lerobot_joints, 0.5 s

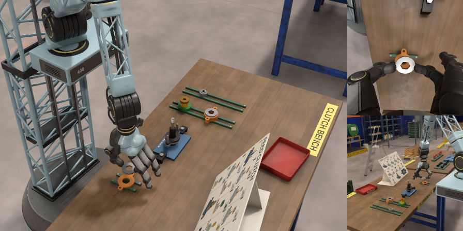R joints 22 34 -4 123 6 23 -39, 544 -234 69, 0 0 -100, 99 13 0, 41, tips 0 -33 158, 30 95 176, 0 31 160, -30 95 176. Torso joints 606. Base. Camera 1298 -1072 1256, -43 63 -65, 82 58 1
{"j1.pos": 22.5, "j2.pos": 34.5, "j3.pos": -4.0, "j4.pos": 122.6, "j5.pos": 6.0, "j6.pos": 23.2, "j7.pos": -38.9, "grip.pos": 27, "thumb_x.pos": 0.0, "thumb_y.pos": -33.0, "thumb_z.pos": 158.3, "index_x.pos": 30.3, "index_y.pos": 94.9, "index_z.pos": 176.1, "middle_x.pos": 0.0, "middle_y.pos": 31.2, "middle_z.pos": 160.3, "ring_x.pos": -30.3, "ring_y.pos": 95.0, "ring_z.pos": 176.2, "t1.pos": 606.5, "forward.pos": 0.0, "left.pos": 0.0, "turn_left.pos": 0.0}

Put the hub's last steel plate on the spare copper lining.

{"j1.pos": 24.2, "j2.pos": 35.9, "j3.pos": -3.8, "j4.pos": 121.8, "j5.pos": 5.8, "j6.pos": 22.2, "j7.pos": -40.2, "grip.pos": 17, "thumb_x.pos": 0.0, "thumb_y.pos": -24.2, "thumb_z.pos": 154.4, "index_x.pos": 30.3, "index_y.pos": 95.3, "index_z.pos": 175.6, "middle_x.pos": 0.0, "middle_y.pos": 18.0, "middle_z.pos": 155.0, "ring_x.pos": -30.3, "ring_y.pos": 94.9, "ring_z.pos": 176.3, "t1.pos": 606.5, "forward.pos": 0.0, "left.pos": 0.0, "turn_left.pos": 0.0}
